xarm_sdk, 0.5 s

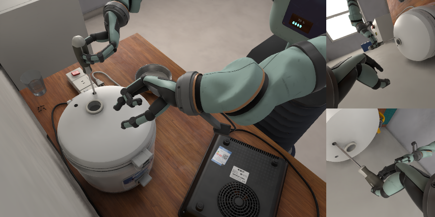R 684 -269 393, 99 -11 -9, 10 99 -8, 23, tips 14 21 104, 21 57 105, 6 56 105. L 724 -47 427, 85 -25 -47, 28 96 0, 15, tips 13 -20 104, 13 -59 105, 5 -37 62. Camera 834 185 778, -39 -45 -80, -76 65 1
right.set_servo_cartesian([683.9, -269.2, 393.4, -139.2, 83.3, -145.2])
right.set_gripper_position(245)
right.move_thumb(13.7, 20.7, 104.2)
right.move_index(20.7, 57.0, 105.1)
right.move_middle(5.6, 56.0, 105.1)
left.set_servo_cartesian([723.9, -46.8, 426.8, 180.0, 62.0, 163.6])
left.set_gripper_position(162)
left.move_thumb(12.8, -19.9, 104.4)
left.move_index(12.6, -59.0, 105.0)
left.move_middle(5.0, -36.8, 62.5)

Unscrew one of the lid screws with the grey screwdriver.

right.set_servo_cartesian([686.4, -260.2, 393.9, -125.7, 82.8, -171.1])
right.set_gripper_position(89)
right.move_thumb(16.2, 39.0, 99.0)
right.move_index(18.5, 46.7, 102.4)
right.move_middle(5.2, 48.5, 102.6)
left.set_servo_cartesian([723.5, -46.8, 426.8, 180.0, 62.1, 163.6])
left.set_gripper_position(159)
left.move_thumb(13.0, -19.9, 104.4)
left.move_index(12.4, -59.2, 105.0)
left.move_middle(5.0, -36.7, 62.8)
